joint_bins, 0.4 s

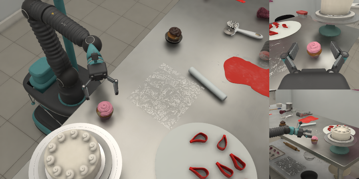R joints 6 -24 116 -75 37 -100, 480 -183 991, 72 -67 -18, -68 -74 0, 96. Torso joints 153. Camera 855 -585 1800, -30 50 -81, 83 55 4

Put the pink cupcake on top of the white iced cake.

139 138 144 93 113 169 255 128
